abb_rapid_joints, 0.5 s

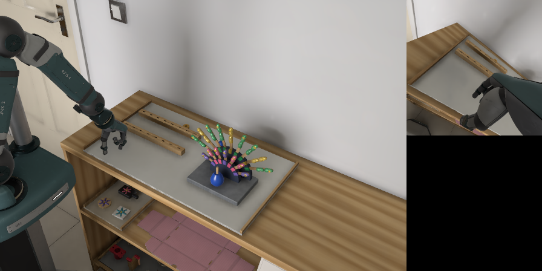R joints -84 16 135 6 5, 84 396 75, -7 -23 -97, 17 96 -24, 30, tips 15 15 125, 15 78 125, 6 44 74. Torso joints 596. Base. Camera 1027 -408 1075, -45 64 -62, 82 57 0
MoveAbsJ [-84.0,16.0,134.7,6.3,4.6], vmax, fine, tool0;
g_MoveTo 30.2;
Set_thumb [15.2,15.4,124.5];
Set_index [14.8,77.5,124.9];
Set_middle [6.3,43.6,73.9];
Set_torso [596.0];
Set_base [0.0,0.0,0.0];

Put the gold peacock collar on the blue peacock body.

MoveAbsJ [-82.2,28.3,114.2,15.6,2.8], vmax, fine, tool0;
Set_thumb [14.6,15.3,124.0];
Set_index [14.7,77.7,124.9];
Set_middle [6.1,43.6,73.2];
